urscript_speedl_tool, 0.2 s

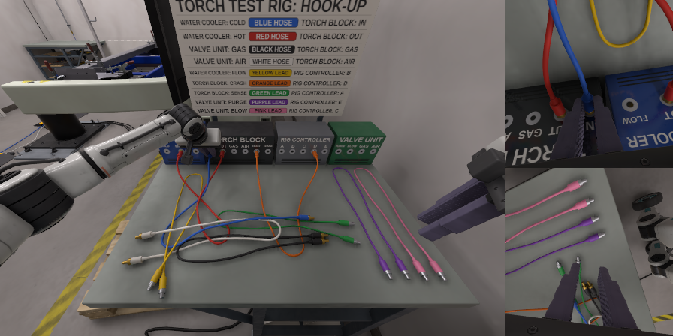R 334 308 193, -17 98 10, -51 0 -86, 27. L -160 413 569, 1 81 59, -100 0 1, 14. Base. Head -2 41. Camera 490, 0 65 76, 100 0 0

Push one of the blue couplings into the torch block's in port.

speedl(in_tool([0.000, 0.000, 0.000, 0.00, 0.00, 0.00]), a=5) # right
rq_move(201) # right
speedl(in_tool([0.000, 0.000, 0.000, 0.00, 0.00, 0.00]), a=5) # left
rq_move(255) # left
set_base([0.000, 0.000, 0.00])
set_head([0.00, 0.00])
